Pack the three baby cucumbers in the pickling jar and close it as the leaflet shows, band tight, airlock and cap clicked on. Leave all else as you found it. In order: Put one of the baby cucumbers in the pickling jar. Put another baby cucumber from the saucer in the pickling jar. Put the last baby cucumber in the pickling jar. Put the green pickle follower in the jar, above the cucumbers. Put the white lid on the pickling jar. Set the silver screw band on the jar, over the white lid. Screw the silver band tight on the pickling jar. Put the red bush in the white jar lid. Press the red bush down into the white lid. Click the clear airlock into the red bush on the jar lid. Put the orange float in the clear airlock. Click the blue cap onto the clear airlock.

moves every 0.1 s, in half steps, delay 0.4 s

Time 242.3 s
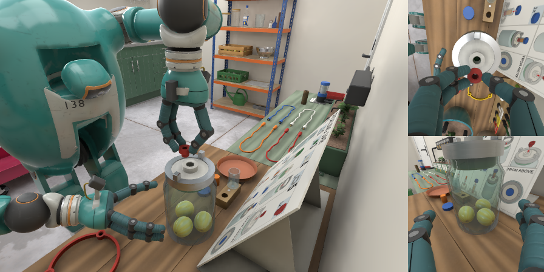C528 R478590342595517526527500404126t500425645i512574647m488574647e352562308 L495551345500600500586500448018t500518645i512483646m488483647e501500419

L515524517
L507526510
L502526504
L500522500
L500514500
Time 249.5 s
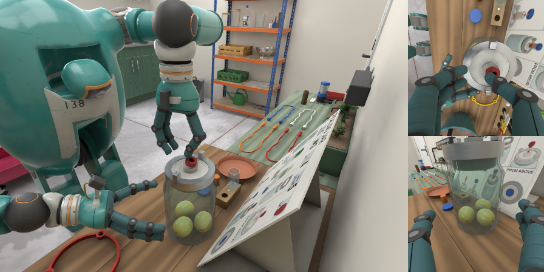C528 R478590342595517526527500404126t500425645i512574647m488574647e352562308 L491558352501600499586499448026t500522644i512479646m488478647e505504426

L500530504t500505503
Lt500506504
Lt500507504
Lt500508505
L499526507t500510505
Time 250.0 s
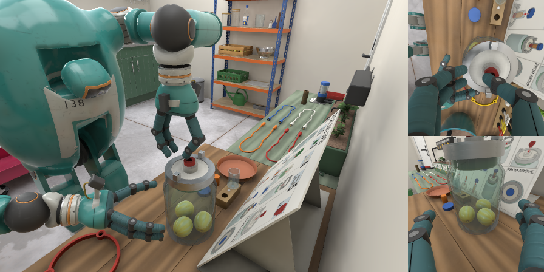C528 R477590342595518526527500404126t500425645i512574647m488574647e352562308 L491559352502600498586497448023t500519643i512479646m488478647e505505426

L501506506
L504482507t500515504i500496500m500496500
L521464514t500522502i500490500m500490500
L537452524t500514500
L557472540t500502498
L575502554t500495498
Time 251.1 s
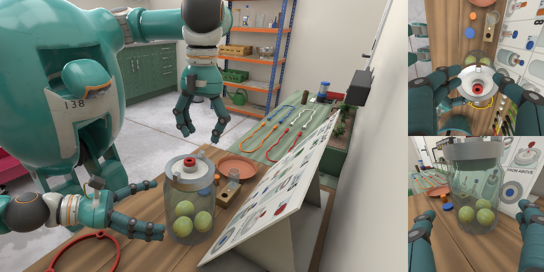C528 R478590342595517526527500404126t500425645i512574647m488574647e352562308 L507554364500600500586500448048t500534646i512469646m488469647e510502438

L553574538
L532564524
L515550512
L504528503
hold
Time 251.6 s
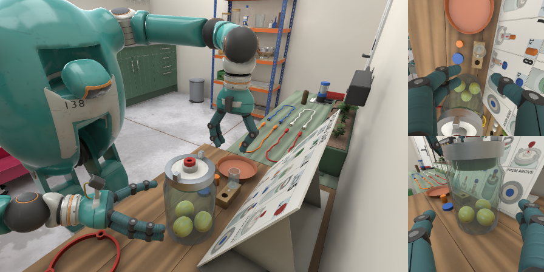C528 R478590342595517526527500404126t500425645i512574647m488574647e352562308 L525570376500600500586500448047t500533645i512469646m488468647e513510450

hold
hold
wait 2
L500498500
hold
L500500500
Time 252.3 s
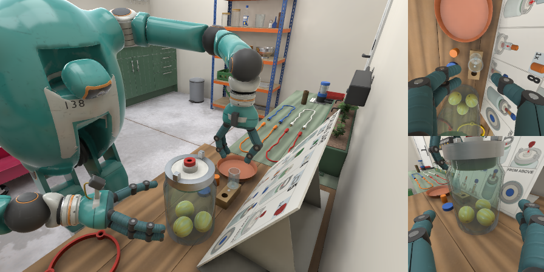C528 R478590342595517526527500404126t500425645i512574647m488574647e352562308 L527577378500600500586500448047t500533645i512469646m488468647e513513451

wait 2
L500524500
L503548501
L503560501
L501558502
L501556502
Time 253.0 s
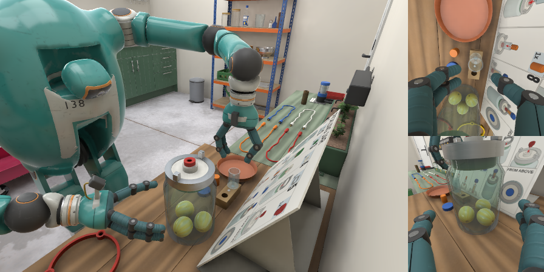C528 R478590342595517526527500404126t500425645i512574647m488574647e352562308 L527578378500600500586500448047t500533645i512469646m488468647e513514451

L498556501t500496500i500504500m500505500
L499550498t500488500i500512500m500512500
L500542500m500512500
L500522500i500507500m500507500
L498508501t500494498i500505498m500506498
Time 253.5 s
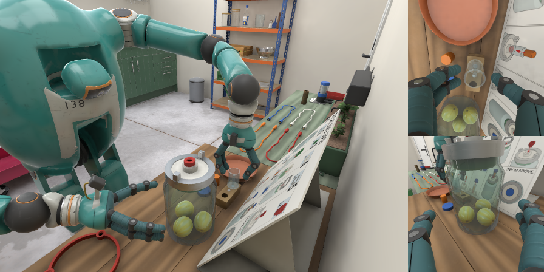C528 R478590342595517526527500404126t500425645i512574647m488574647e352562308 L527595378500600500586500448044t500531645i512470646m488470647e512522450

Lt500485494i500511496m500512496
Lt500476489i500518493m500519493
Lt500475489i500518494m500519493
Lt500475489i500519493m500520492
hold
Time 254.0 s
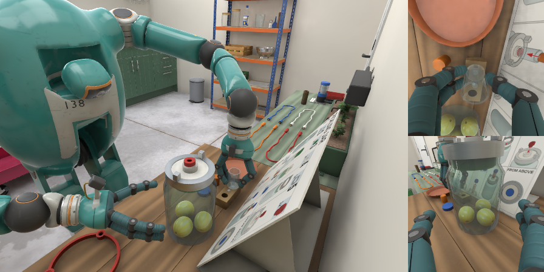C528 R478590342595517526527500404126t500425645i512574647m488574647e352562308 L527599378500600500586500448026t500522645i512479646m488479646e511525449

hold
L500478500
L500452500
L496428493
L491418487500498500500
L484408477500494500500
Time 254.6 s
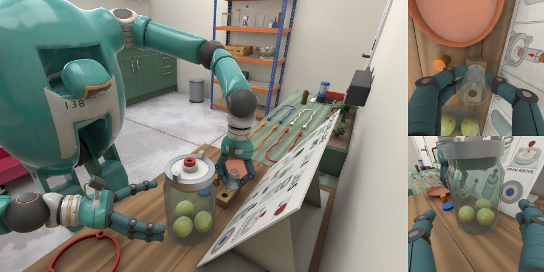C528 R478590342595518526527500404126t500425645i512574647m488574647e352562308 L527598378500600500586500448024t500521644i512480646m488480646e511524449

L476402470500494500500
L471398465500494500500
L465398462501494502500
L463402458501494502500
L461408455500494500500
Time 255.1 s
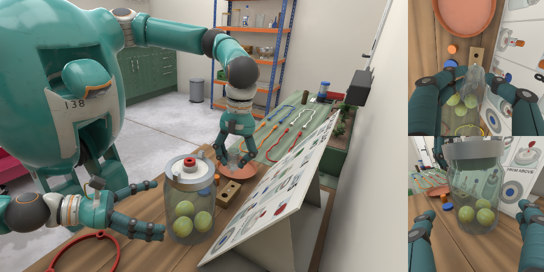C528 R478590342595517526527500404126t500425645i512574647m488574647e352562308 L524575374500600500587500451024t500521644i512480646m488480646e513513448

L450422447500494500500
L438436437500494500500
L432458429500494500500
L432476429500494500500
L444492443
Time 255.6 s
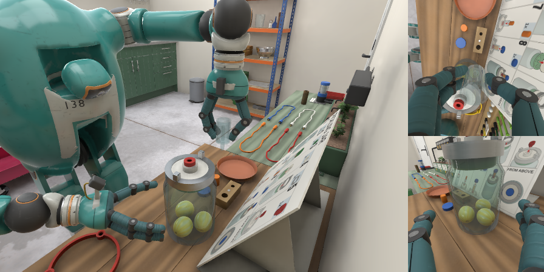C528 R478590342595517526527500404126t500425645i512574647m488574647e352562308 L511549361500600500590500456024t500521644i512480646m488480646e510501437

L459496460500498500500
L478498480
hold
hold
hold
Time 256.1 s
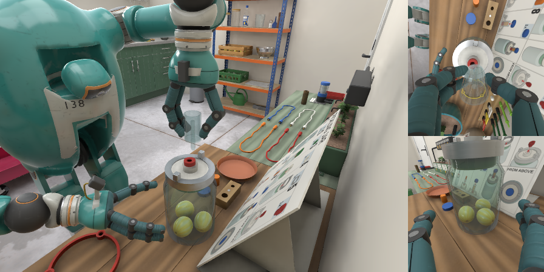C528 R478590342595517526527500404126t500425645i512574647m488574647e352562308 L497544346500600500591500460024t500521644i512480646m488480646e501497420

hold
L505514509
L506526517
L506532515
L502530508
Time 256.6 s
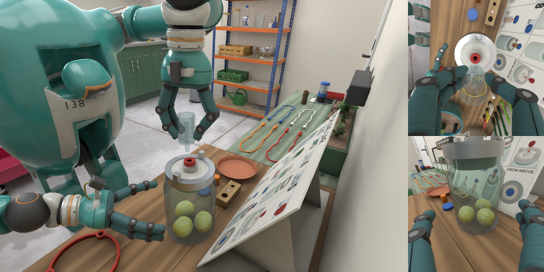C528 R478590342595517526527500404126t500425645i512574647m488574647e352562308 L496544346500600500591500460024t500521644i512480646m488480646e501496420

L499530503
L500526500
L500516500
hold
hold
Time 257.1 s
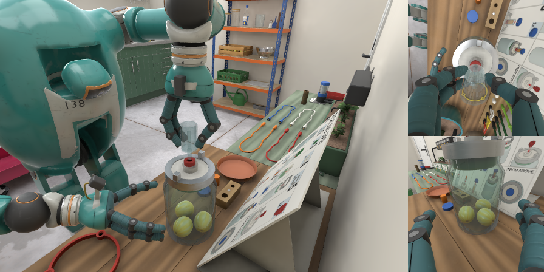C528 R478590342595518526527500404126t500425645i512574647m488574647e352562308 L497551348500600500592500460024t500521644i512480646m488480646e503501423

hold
L500500500
L500506500t500466481i500527488m500529487
L500518500t500461475i500532485m500533483
L500524500t500460475m500534483
L500522500i500532484
L498520501m500535482
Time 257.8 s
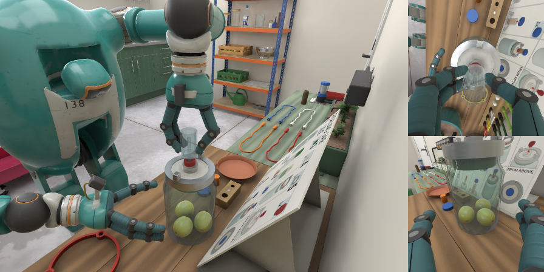C528 R478590342595517526527500404126t500425645i512574647m488574647e352562308 L497554348500600500592500460024t500521644i512480645m488480646e503502423

L498524501
L498528501
L498534501m500534484
L498536501
hold
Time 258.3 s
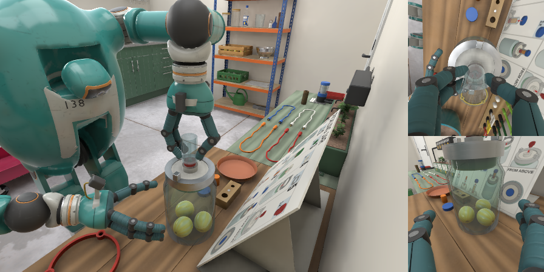C528 R478590342595517526527500404126t500425645i512574647m488574647e352562308 L497557348500600499592499460023t500520644i512481645m488480646e503504423

hold
L496534502
hold
L496526502
L498510501
L498500501
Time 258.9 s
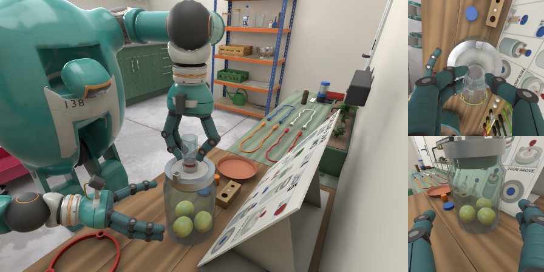C528 R477591342595518526527500404126t500425645i512574647m488574647e352562308 L497558348500600499592499460023t500520643i512481645m488480645e503504423

L498496501
L496494502
hold
hold
L500496500
hold
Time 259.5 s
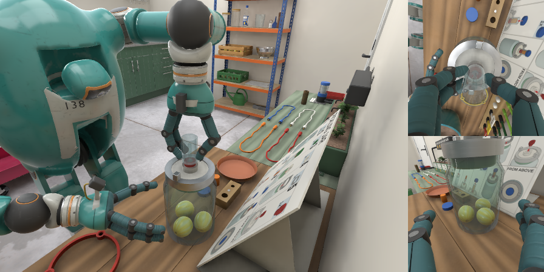C528 R478590342595518526527500404126t500425645i512574647m488574647e352562307 L497557348500600500592500460023t500520643i512481645m488480646e503504423

Lt500478490i500518493m500519493
L500500500t500501500i500501500m500501500
Lt500501500i500499500m500499500
Lt500502500i500497500m500497500
L498502501t500502500i500496500m500496500
Lt500504500i500494500m500494500
L500488500t500505501
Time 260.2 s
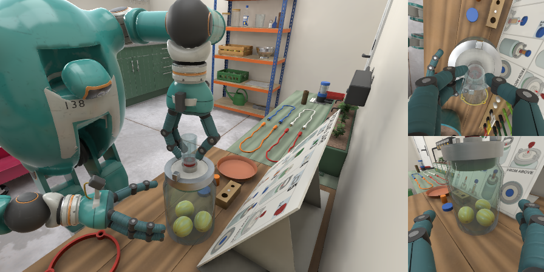C528 R478590342595517526527500404126t500425645i512574647m488574647e352561308 L497557348500600500592500460026t500523644i512480646m488479646e503503423

L500462500t500506501i500496501
L501440502t500498500i500502500m500504499
L501432502t500486497i500511498m500513497
L508444516500496500500t500496499i500503499m500503499
L520464539500494500500t500484495i500513497m500513497
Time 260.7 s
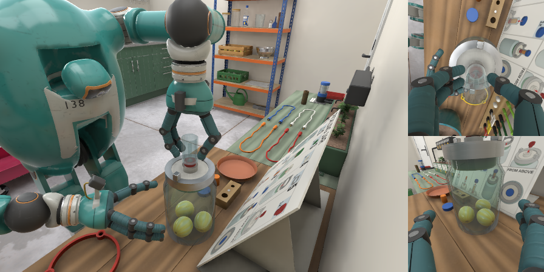C528 R478590342595517526527500404126t500425645i512574647m488574647e352562308 L497553348500600500592500460039t500529645i512473646m488472647e503501423

L530496563501492502500t500506502i500496502m500495502
L534528575501490502500
L536556578500488500500
L533570573500488500500
L529578566501488502500i500498500
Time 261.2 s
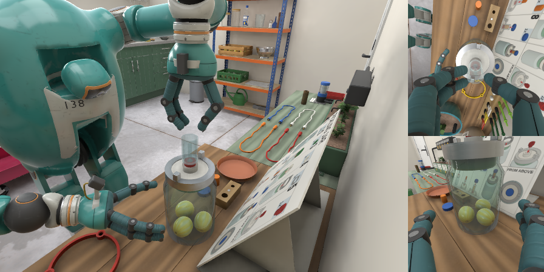C528 R478590342595517526527500404126t500425645i512574647m488574647e352562308 L500541354500600500593499462019t500518642i512482645m488482644e506495430

L528582562501488502500
L527586561502488499500
L525588557502490499500
L524588551500490500500
L521588545500490500500
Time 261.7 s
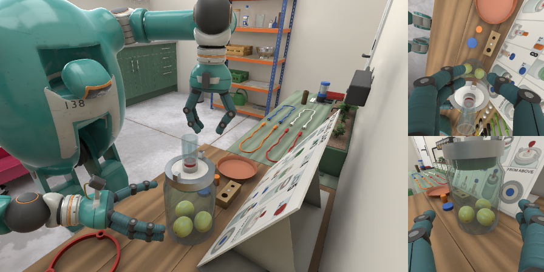C528 R478590342595517526527500404126t500425645i512574647m488574647e352562308 L509557373500600500596500473034t500526645i512475647m488476647e514505450

L515578533500490500500
L507562519
L504538507500496500500
L501516502
hold
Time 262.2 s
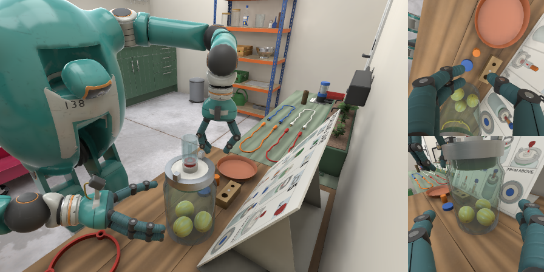C528 R478590342595518526527500404126t500425645i512574647m488574647e352562308 L515581387500600500598500482034t500526645i512475647m488476647e514516462

hold
L497524499
L497548499
L498560501
L500556500t500496500i500505500m500505500
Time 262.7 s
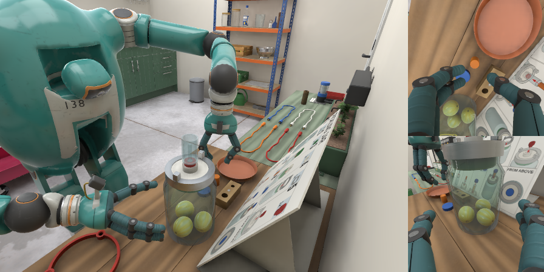C528 R478590342595517526527500404126t500425645i512574647m488574647e352562308 L516588389500600500599500485034t500526645i512475647m488476647e514518463

L500552500t500488500i500513500m500512500
L500542500
L500524500t500497499i500503499m500503499
Lt500495498i500504498m500505498
Lt500492496i500506497m500506497
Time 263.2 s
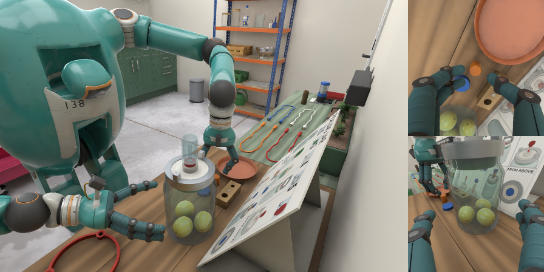C528 R478590342595518526527500404126t500425645i512574647m488574647e352562308 L516600389500600500599500485031t500525645i512477647m488477647e512526461

Lt500492497i500506498
hold
hold
L498476496
L496450493500498500500
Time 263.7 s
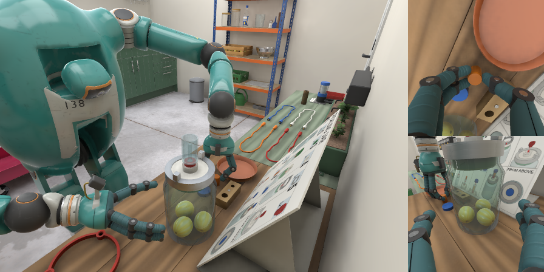C528 R478590342595518526527500404126t500425645i512574647m488574647e352562308 L516605388500600500599500485014t500516644i512485646m488485646e512527461

L494424480499494498500
L490412471500492500500
L487404462500492500500
L485404458501490502500e503450462
L483404457501490502500
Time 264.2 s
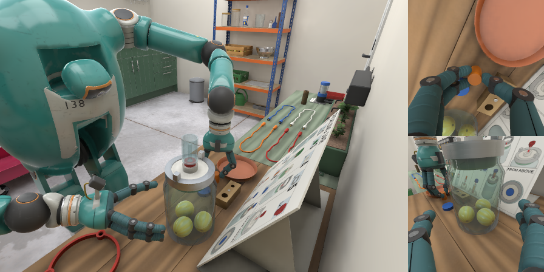C528 R478590342595517526527500404126t500425645i512574647m488574647e352562308 L515595387500600500599500487014t500516644i512485646m488485646e513523460

L484404456500490500500
L483408455500490500500
L482408453500490500500
L482408453500492500500
L481410449500492500500
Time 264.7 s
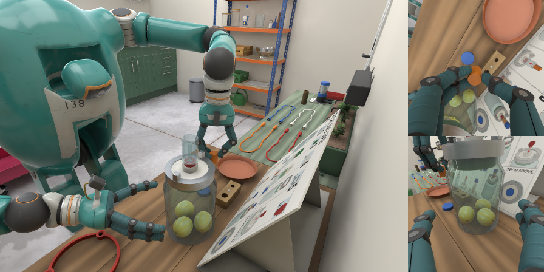C528 R478590342595517526527500404126t500425645i512574647m488574647e352562308 L511572377500600500600500495014t500516644i512485646m488485646e513510451

L478414444500490500500
L475422439500490500500
L471438430500492500500
L466456425500492500500
L470476437500494500500
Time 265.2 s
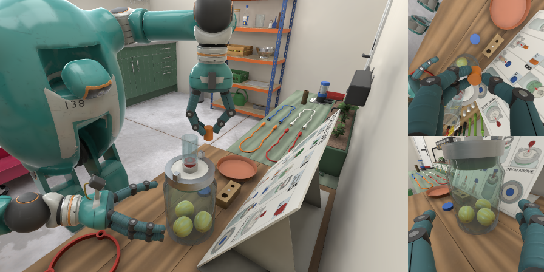C528 R478590342595517526527500404126t500425645i512574647m488574647e352562308 L505545363500600500600500504014t500516644i512485646m488485646e510498437

L479488455500496500500
L491496478
L496498493
L500500500499500498500
hold
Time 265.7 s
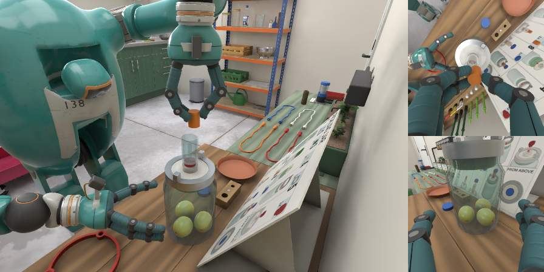C528 R478590342595517526527500404126t500425645i512574647m488574647e352562308 L498534346499600500599501511014t500516644i512485646m488485646e500492419

L501502502
L501510511
L501518520
L500522518
L498524510
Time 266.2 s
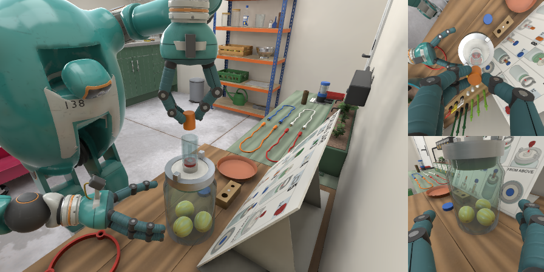C528 R478590342595517526527500404126t500425645i512574647m488574647e352562308 L497534345500600500599500511014t500516644i512485646m488485646e499491419

L499526503
L500524500
L500524500
L500522500
L500514500
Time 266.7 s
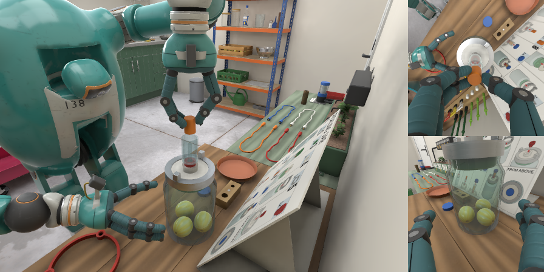C528 R478590342595518526527500404126t500425645i512574647m488574647e352562308 L497540349500600500599500511014t500516644i512485646m488485646e502495422

hold
hold
L500498500t500495499i500503499m500505499
Lt500498500i500501500m500502500
L500498500t500501500i500499500m500499500
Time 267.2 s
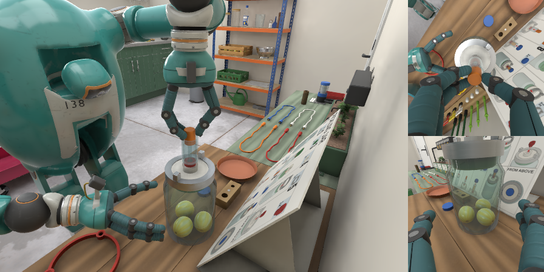C528 R478590342595517526527500404126t500425645i512574647m488574647e352562308 L497544348500600500599500511014t500516644i512485646m488485646e502497422

Lt500502500i500498500m500498500
Lt500503500i500497500m500496500
L501496502t500499500i500501500m500501500
L500482504500498500500t500504500i500495500m500496500
L502468513t500513500i500487500m500487500
L507474539500496500500t500516500i500483500m500483500
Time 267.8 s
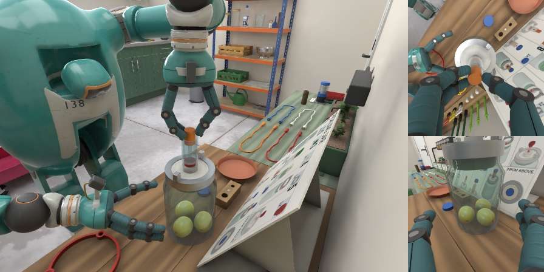C528 R478590342595518526527500404126t500425645i512574647m488574647e352562308 L497544348500600500599500511018t500518645i512484646m488483646e502497422

L511496566500492500500t500513500
L513528579501490502500i500492500
L513554579501488502500
L511574569500488500500
L511584560500488500500
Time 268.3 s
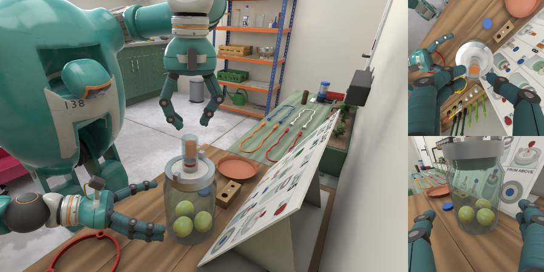C528 R478590342595517526527500404126t500425645i512574647m488574647e352562308 L498539354500600500599500513043t500531645i512471646m488471647e506495430

L511590548501490502500
L512594541501490502500
L511596530500490500500
L510600524500488500500
L511598512500488500500
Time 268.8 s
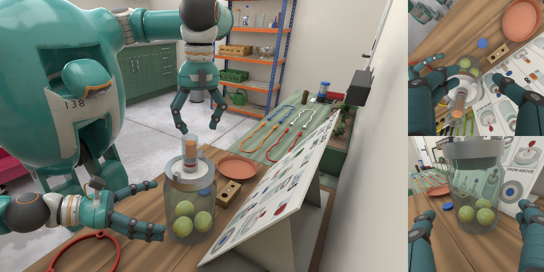C528 R478590342595518526527500404126t500425645i512574647m488574647e352562308 L502559374500600500597500525052t500535645i512466646m488466647e513505448

L511594503500490500500
L506574499500494500500
L504550498500496500500
L502524499
L500508500
